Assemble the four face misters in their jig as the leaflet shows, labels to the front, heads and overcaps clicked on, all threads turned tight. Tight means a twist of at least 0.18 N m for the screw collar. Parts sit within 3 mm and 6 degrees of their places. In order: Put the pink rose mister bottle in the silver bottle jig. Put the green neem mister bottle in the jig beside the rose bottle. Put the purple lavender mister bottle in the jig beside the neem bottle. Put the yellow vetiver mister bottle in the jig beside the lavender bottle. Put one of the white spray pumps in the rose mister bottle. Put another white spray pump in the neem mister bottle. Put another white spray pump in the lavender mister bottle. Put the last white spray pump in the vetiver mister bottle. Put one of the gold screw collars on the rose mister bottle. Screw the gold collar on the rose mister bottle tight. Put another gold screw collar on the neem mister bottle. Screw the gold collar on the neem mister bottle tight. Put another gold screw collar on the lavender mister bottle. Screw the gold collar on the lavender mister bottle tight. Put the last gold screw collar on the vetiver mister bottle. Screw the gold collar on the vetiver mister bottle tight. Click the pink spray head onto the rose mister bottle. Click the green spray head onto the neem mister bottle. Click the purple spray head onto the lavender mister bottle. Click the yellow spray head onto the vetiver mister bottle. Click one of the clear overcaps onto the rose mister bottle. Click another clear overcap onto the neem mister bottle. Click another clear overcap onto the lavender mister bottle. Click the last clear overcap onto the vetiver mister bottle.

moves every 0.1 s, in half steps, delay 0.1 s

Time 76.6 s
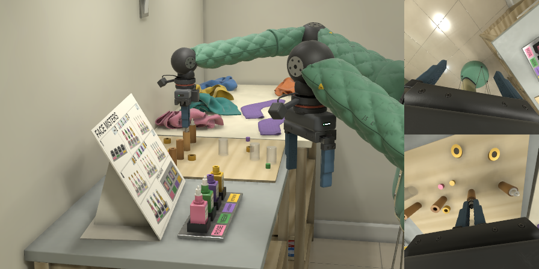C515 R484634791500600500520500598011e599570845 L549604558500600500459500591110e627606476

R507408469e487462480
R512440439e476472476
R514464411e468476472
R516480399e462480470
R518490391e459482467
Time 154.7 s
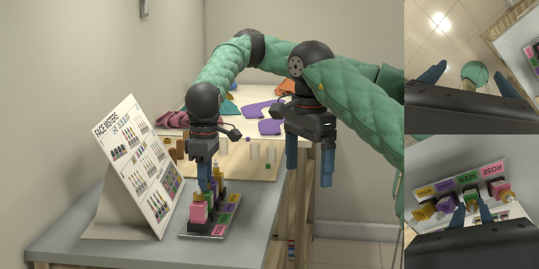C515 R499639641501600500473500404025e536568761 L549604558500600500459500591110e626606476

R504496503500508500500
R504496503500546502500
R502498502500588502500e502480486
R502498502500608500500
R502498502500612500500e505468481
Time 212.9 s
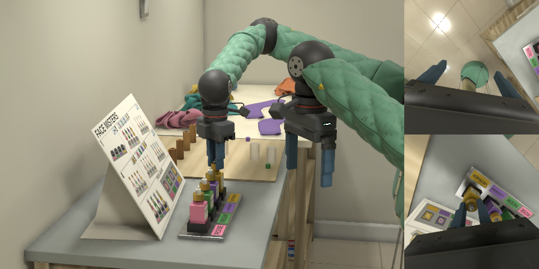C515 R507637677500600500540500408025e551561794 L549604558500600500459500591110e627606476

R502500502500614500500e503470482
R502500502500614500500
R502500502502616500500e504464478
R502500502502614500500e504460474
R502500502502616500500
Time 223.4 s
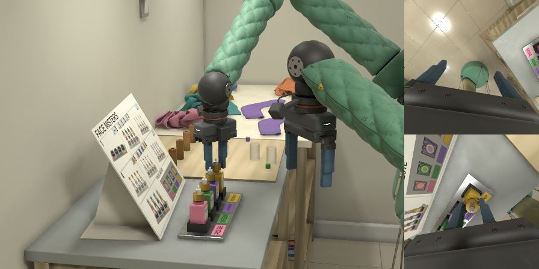C515 R507639677500600500565500576034e565521771 L549604558500600500459500591110e626606476

R502498500500386500500e465566543
R502498502500388500500e468560533
R502498500500384500500
R502498500500386500500e471562528
R502498502500384500500e474558522
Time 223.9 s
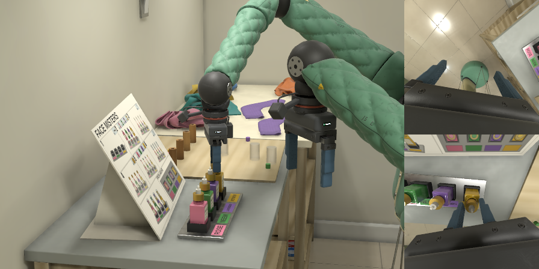C515 R507639677500600500469500595034e559536782 L549604558500600500459500591110e626606476

R502496502500384500500
R504498501500386500500e477556518
R504498501500388500500e479550515
R502498500500388500500e480548511
R502498502500386500500e480550511
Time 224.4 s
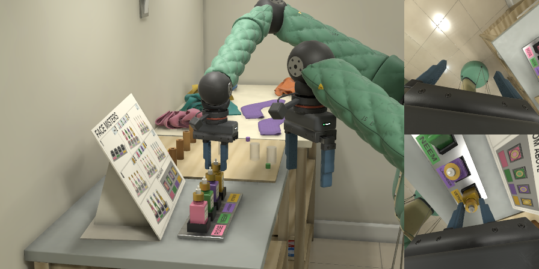C515 R507639677500600500402500521034e555548789 L549604558500600500459500591110e626606476

R502498502500386500500e481548507
R504496503500384500500
R504498501500386500500e483546505
R502498500500386500500e485538504
R502498500500386500500
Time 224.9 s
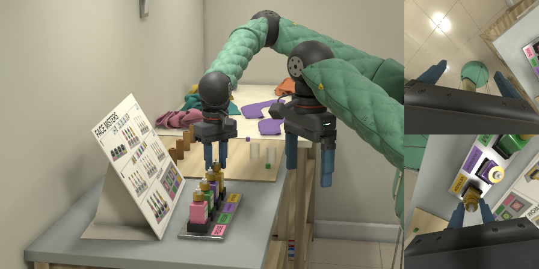C515 R507638677500600500431500427034e552559793 L549604558500600500459500591110e626606476

R502498500500410500500e488532502
R502498502500454500500
hold
hold
R504498501500500500466
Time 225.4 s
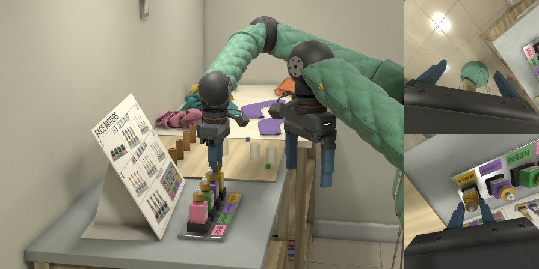C515 R507638677500600500466500406034e551562794 L549604558500600500459500591110e627606476

hold
hold
hold
R502498502500526500500
R502498502500568500500e499488492
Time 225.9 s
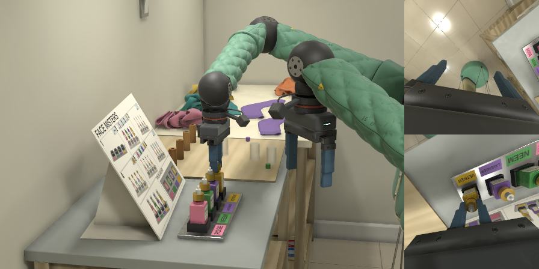C515 R507639677500600500461500408025e551562793 L549604558500600500459500591110e626606476

R502498502500600500500e502474486
R504498503500610500500
R502498500500614500500e503468480
R502498500500612500500
R502498500500612500500e504464476
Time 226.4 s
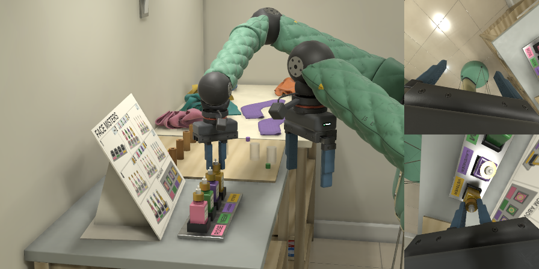C515 R507639677500600500402500479025e553553791 L549604558500600500459500591110e626606476

R502498502500616500500
R502498502500614500500e506460473
R502498502500612500500
R502498502500614500500e509458469
R502498502500612500500
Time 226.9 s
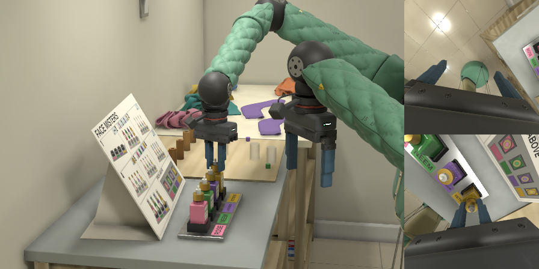C515 R507639677500600500432500573025e557542786 L549604558500600500459500591110e626606476

R502498502502612500500e510454463
R502498502502614500500
R502498500502616502500e513448456
R502498502500614502500e516448452
R502498502500612500500
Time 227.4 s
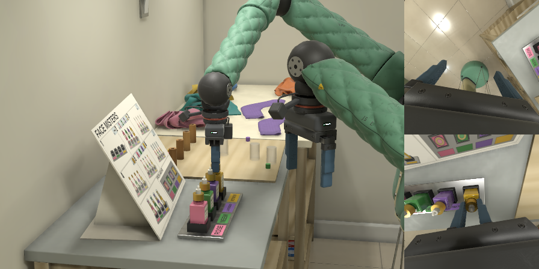C515 R507639677500600500527500596025e562528777 L549604558500600500459500591110e626606476

R502498502500612500500e515452446
R502498502502612500500
R504498503502614500500e521446433
R504498503500612502500
R502498502500612502500e522450425
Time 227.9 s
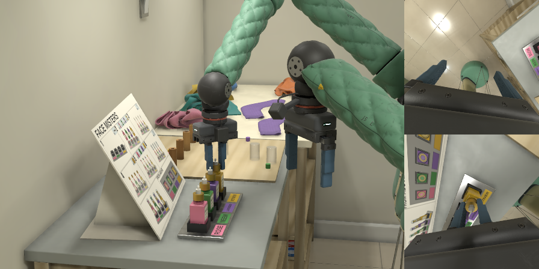C515 R507639677500600500596500528025e568514763 L549605558500600500459500591110e626606476

R502496502502612500500
R502498502502614500500e525454411
R504496503502590500500
R504496503500548500500
hold
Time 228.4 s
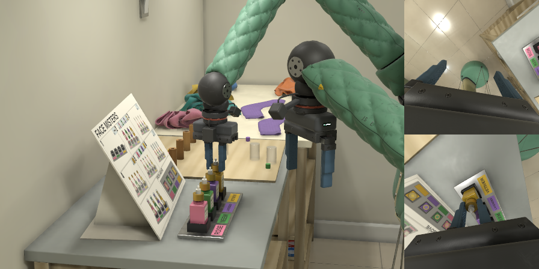C515 R507639677500600500586500450025e575503748 L549605558500600500459500591110e626606476

hold
R502496502
R502496502502500500510
R502496502502500500509
hold
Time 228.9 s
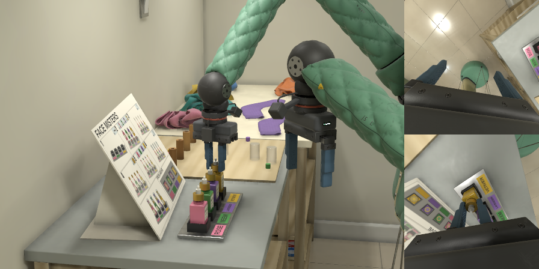C515 R507639677500600500586500449029e575503748 L549604558500600500459500591110e626606476

hold
R502498500500476500500e485516508
R502498500500432500500
R504498503500398500500e459552564
R501498504498386500500
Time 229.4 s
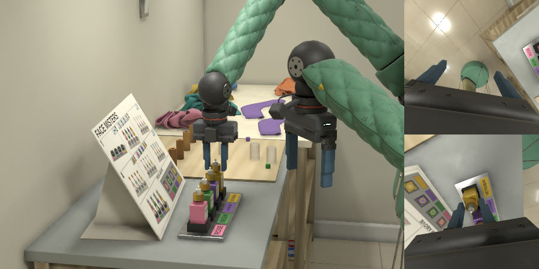C515 R507639677500600501599500488034e572508756 L549604558500600500459500591110e626606476

R502498502498386500500e457564566
R502498500500386500500
R504498499500386500500e462564548
R504498501500388500500
R504498503500386500500e465564543
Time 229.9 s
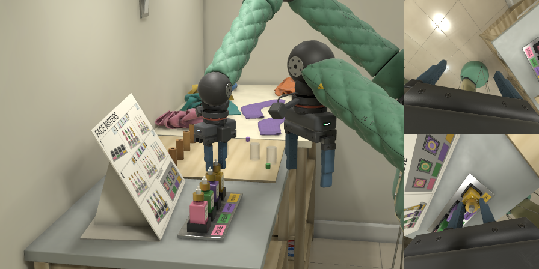C515 R507639677500600500560500580034e564523773 L549604558500600500459500591110e626606476

R502498502500388500500
R502498500500386500500e469562531
R502498502500386500500e473560528
R502498500500386500500e474558524
R504498501500388500500e474558522
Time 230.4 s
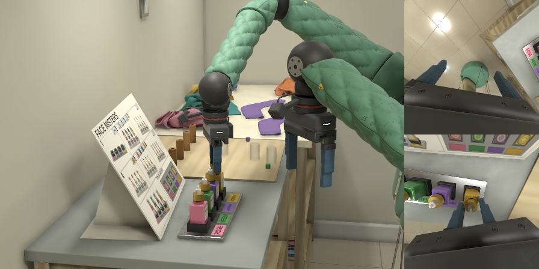C515 R507639677500600500463500593034e558537783 L549604558500600500459500591110e626606476

R504498501500386500500e475556518
R502498502500384500500e477554517
R502498502500386500500
R502498500500384500500e480552511
R502498500500386500500
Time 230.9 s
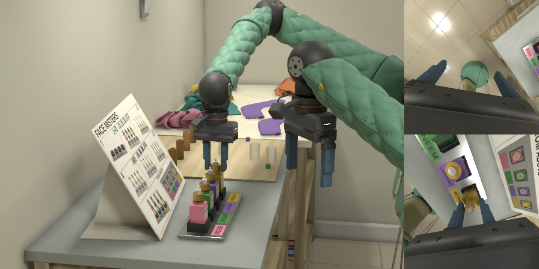C515 R507639677500600500401500516034e554550790 L549604558500600500459500591110e627606476

R502496502500386500500e483544505
R504498503500386500500
R504496501500386500500e484540501
R504500501500408500500
R502496502500454500500
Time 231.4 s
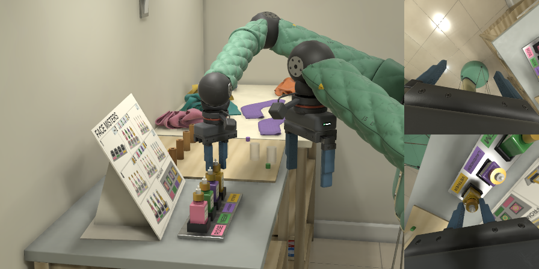C515 R507639677500600500431500428034e552560793 L549604558500600500459500591110e627606476

R502498502500488500500
hold
R502498500500500500466
hold
hold
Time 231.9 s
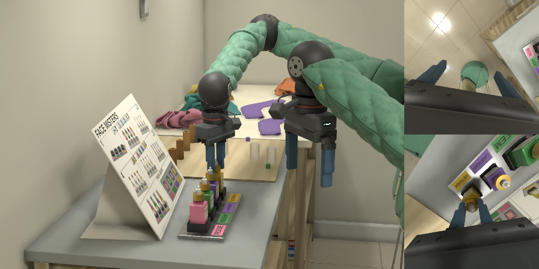C515 R507639677501600500435500424025e551560793 L549604558500600500459500591110e627606476

hold
R502498502500524502500
R502498502500568502500e500482488
R504498503500602500500e503468480
R502498500500614500500
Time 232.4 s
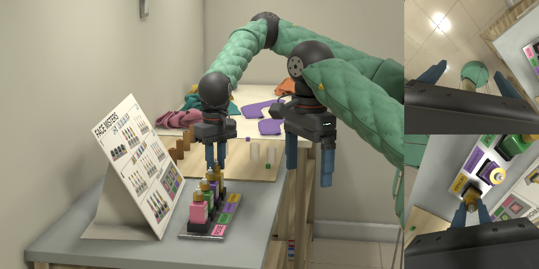C515 R507639677500600500410500456025e552556792 L549604558500600500459500591110e627606476

R502498500500614500500e504466478
R502498502500614500500
R502498502500614502500e506462475
R502498502500614502500e508460473
R502498502500612500500
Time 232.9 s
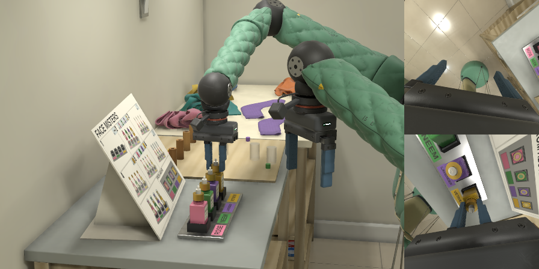C515 R507639677500600500416500554025e555546788 L549604558500600500459500591110e626606476

R502496502502612500500e507458467
R502496502502614500500e510452463
R502496502500612502500
R502496502500614502500e510456461
R502496502500616500500e514448454
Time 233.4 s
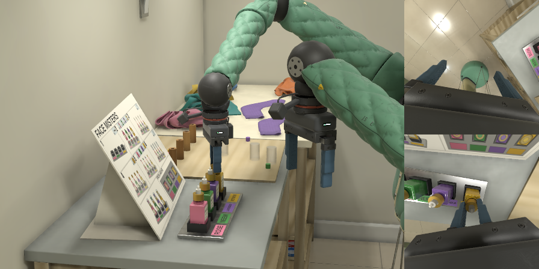C515 R507639677500600500502500600025e560533781 L549604558500600500459500591110e626606476

R502496502502614500500
R502496502502614500500e515450446
R502496502502614500500
R504496503500614500500e519448436
R504496503500614502500
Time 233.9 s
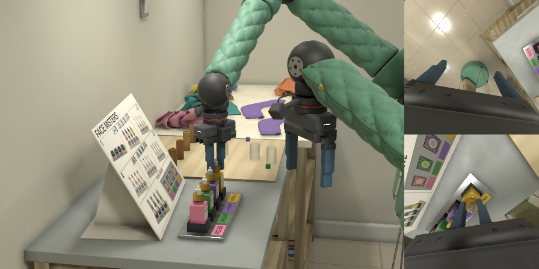C515 R507639677501600500586500550025e566519769 L549604558500600500459500591110e626606476

R504496503502612500500e522450427
R504496503502616500500
R502496502500618500500e526452415
R502496502500592500500
R502496502500546500500
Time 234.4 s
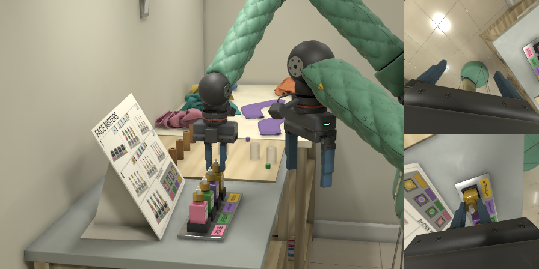C515 R507639677500600500591500459026e574505751 L549604558500600500459500591110e626606476

hold
hold
hold
R502496500500500500511
hold
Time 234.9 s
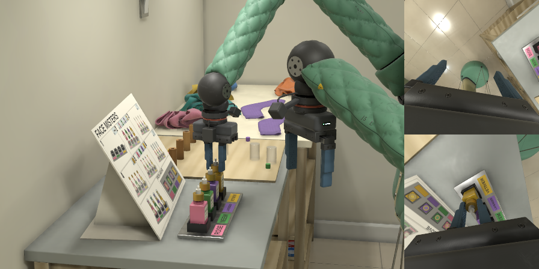C515 R507639677501600500589499454029e574505751 L549604558500600500459500591110e626606476

hold
R502498502
R504488503
R504470503
R502448502
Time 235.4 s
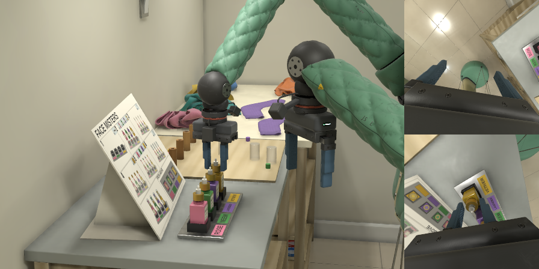C515 R507637677501600500589499453036e575504751 L549604558500600500459500591110e626606476

R502428502e521484506
R495428519500498502500e521486518
R484446550500490502500e509502544
R468470582500482500496e492526574
R462494599500474498500e475556605
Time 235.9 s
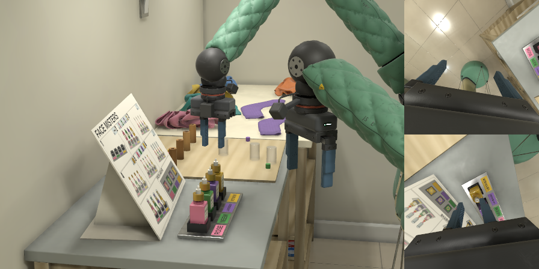C515 R503623686500600500591500459036e581502762 L550604558500600500459500591110e626605476

R458510607500468500500e469572615
R460514607500466500500e470584619
R460512607500466500500e472596623
R463514605500466500500e477604618
R463514605502466500500e483606607
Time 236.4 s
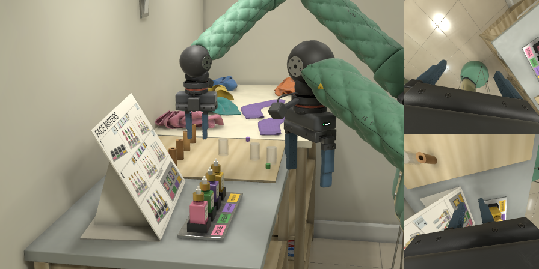C515 R493626713501600500599499488032e577523796 L549604558500600500459500591110e627606476

R461514605502466500500e489596589
R458514607500464500500e492598584
R458514607500464502500e499584569
R461516605500466500500e502564551
R463514605500466500500e504548537
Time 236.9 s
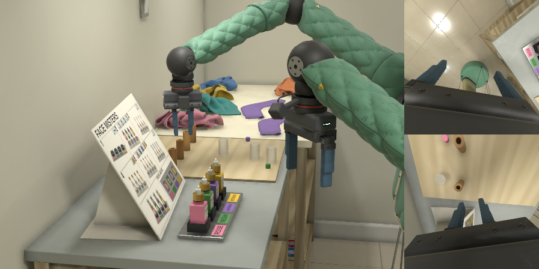C515 R482631741500600500598500520032e578544817 L549604558500600500459500591110e627606476

R461514605500466500500e501544531
R461514605502466502500e501544529
R462518599502466502500e498542524
R467522590500470500500e495540517
R477526567500476500500e490534509
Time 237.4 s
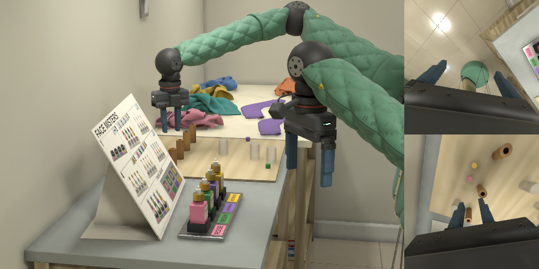C515 R472636767500600500588500548032e581555826 L549604558500600500459500591110e627606476

R485528542500482500500
R495522519502490502500
hold
R502498502
R502496502500500500500
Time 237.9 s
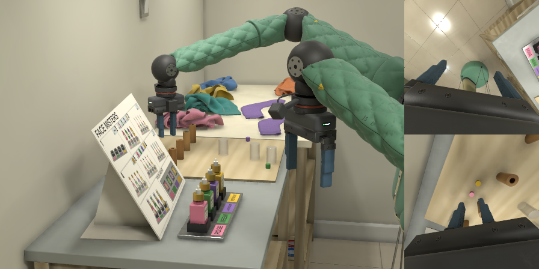C515 R469640772500600501583500556032e581558828 L549604558500600500459500591110e627606476

hold
hold
hold
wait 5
R502514500
R504534501
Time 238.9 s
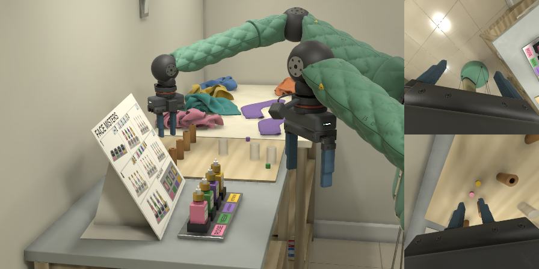C515 R469641773500600501583500556032e581559827 L549604558500600500459500591110e627606476

R504554503e481526495
R502560502e479528494
R502556502e479528494
R504542501e483524495
R504528501e485518493
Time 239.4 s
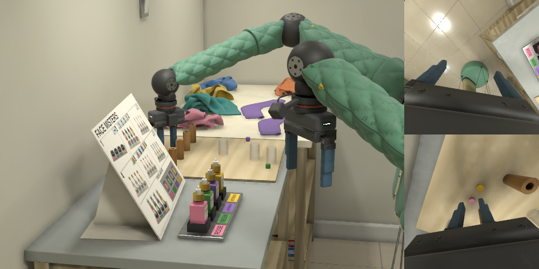C515 R469654773500600501583500556032e578564828 L549604558500600500459500591110e627606476

R502514500
R502504502
hold
hold
R502496500500500500468
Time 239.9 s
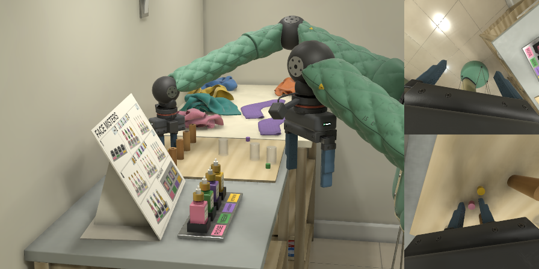C515 R470658773500600501583500556032e578565828 L549604558500600500459500591110e627606476

hold
hold
hold
hold
hold
R502472502
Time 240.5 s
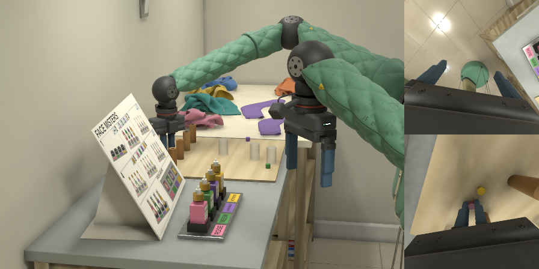C515 R470658772500600501583500556014e578565828 L549604558500600500459500591110e627606476

R502442502
R502410502e507470493
R505398497e504462487
R509408467498498500500e497462479
R515432436500496500500e484470471
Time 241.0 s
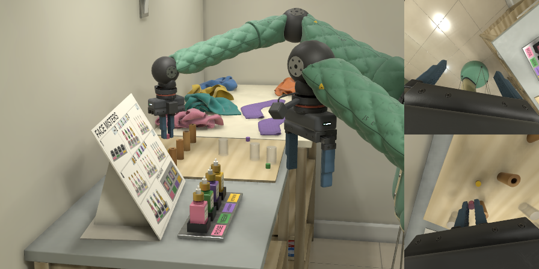C515 R470637770500600500583500556014e581556827 L550604558500600500459500591110e627606476

R519462408500494500500e472476461
R519478396500494500500e465480456
R522484388500494500500e461482451
R525486386500492500500e460484449
R527486387498492500500e458486447
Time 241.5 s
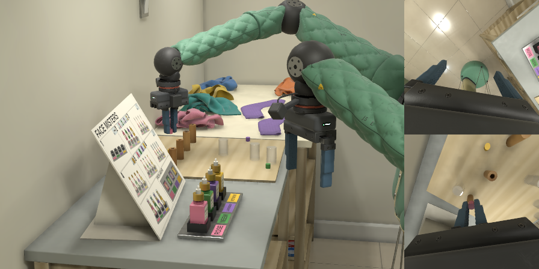C515 R475631743500600501579500561014e575549817 L549605558500600500459500591110e627606476

R524488390498492500500e458486445
R522488390498492500500e455488440
R522488388500492500500e456490436
R525486386500492500500e456488432
R524486388498494500500e457490430
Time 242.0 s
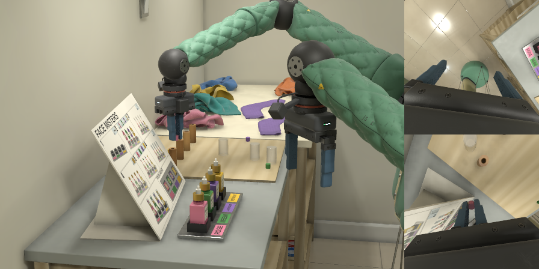C515 R480629713500600501575499566014e566544802 L549605558500600500459500591110e627606476

R522484390498494500500e457490428
R522488392500492500500e458492424
R525486386500492500500e459494418
R525486386498492500500e461494417
R523486386498492500500e461496415
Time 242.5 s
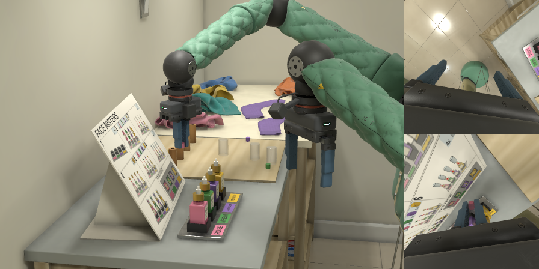C515 R485626684500600501570499571014e557540784 L549605558500600500459500591110e627606476

R522486388500492502500e464498413
R524488390500492502500e466500411
R524486390498492500500e468502408
R524486388498494500500e469504406
R524488388500494500500e471506402
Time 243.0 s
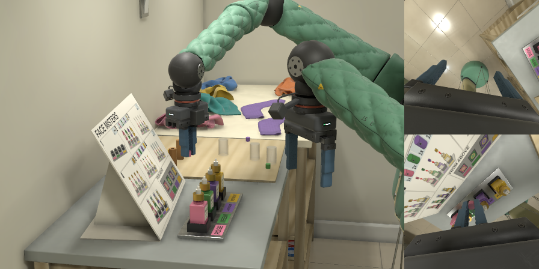C515 R490623654500600500565499576014e550538762 L549604558500600500459500591110e626606476

R522486390500492502500e474506400
R524490390500492502500e476510399
R522496402498494500500e481514408
R518504416498494500500
R512512441
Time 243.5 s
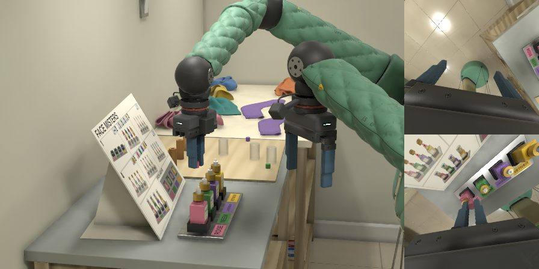C515 R495622627500600500561499579014e546538740 L549605558500600500459500591110e626606476

R510518465500496502500
R506512487
R504502499
hold
hold
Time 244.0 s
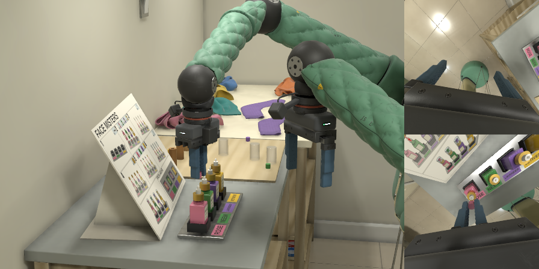C515 R496625622500600500559500580014e544540736 L549604558500600500459500591110e626606476

hold
hold
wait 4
R502506502
R502514502
R502520502
